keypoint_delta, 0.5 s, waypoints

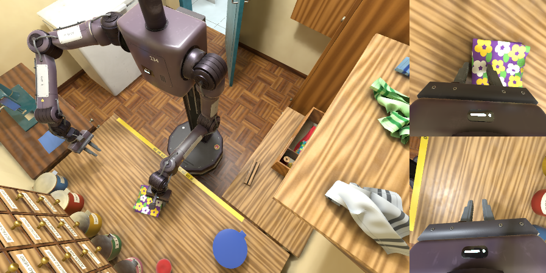R -607 930 344, 34 91 -24, -36 -11 -93, 21. L -268 1014 98, -18 92 -34, -96 -9 28, 42. Base. Camera 1879, -3 91 41, 100 4 0

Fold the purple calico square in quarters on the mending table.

R500500500 L501511500501499499501499499 B500500500
